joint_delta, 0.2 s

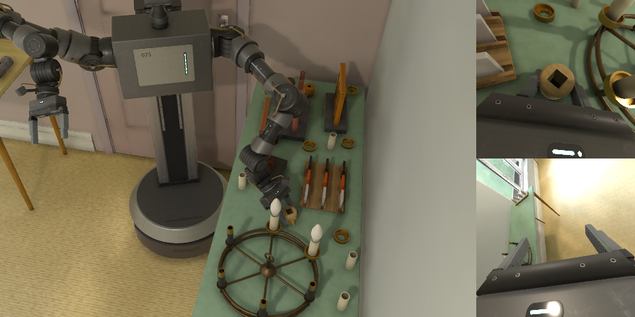R joints -13 128 36 136 -57 -15 14, 515 -373 422, 81 -4 -58, -33 -86 -40, 110. L joints 89 27 -129 88 -64 -48 19, 644 384 22, 58 49 -64, 64 -76 0, 53. Torso joints 719. Base. Camera 1646 -3 1467, -67 13 -73, 17 98 1

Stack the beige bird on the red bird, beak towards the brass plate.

R502500500500499501500500 L506509517511479498501488 B500500500
